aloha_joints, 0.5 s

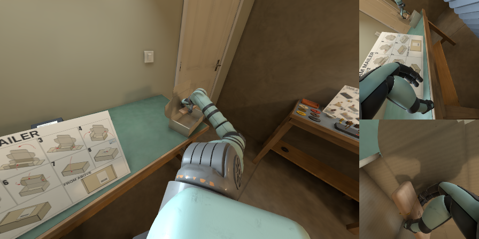R joints -26 53 57 90 70 -73 0, 214 -778 125, -12 -39 -91, 91 -41 6, 40, tips 13 12 104, 18 64 105, 4 65 105. L joints 38 52 -26 118 104 -82 -17, 438 134 115, 22 -8 -97, -1 100 -9, 41, tips 12 -12 105, 18 -67 105, 3 -66 105. Torso joints 232. Base. Head -72 36. Camera 92 -85 569, 17 -77 -61, -94 -32 13
[0.664, 0.904, -0.459, 2.063, 1.819, -1.432, -0.305, 0.51, 0.012, -0.012, 0.105, 0.018, -0.067, 0.105, 0.003, -0.066, 0.105, -0.453, 0.924, 0.994, 1.579, 1.228, -1.281, 0.006, 0.50, 0.013, 0.012, 0.104, 0.018, 0.064, 0.105, 0.004, 0.065, 0.105, 0.232, 0.000, 0.000, 0.000, -1.249, 0.621]

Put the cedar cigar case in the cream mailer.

[0.664, 0.904, -0.459, 2.062, 1.820, -1.432, -0.306, 0.52, 0.013, -0.013, 0.105, 0.018, -0.067, 0.105, 0.003, -0.067, 0.105, -0.387, 0.849, 0.900, 1.476, 1.113, -1.126, -0.104, 0.32, 0.015, 0.040, 0.097, 0.018, 0.046, 0.101, 0.004, 0.055, 0.102, 0.232, 0.000, 0.000, 0.000, -1.247, 0.621]
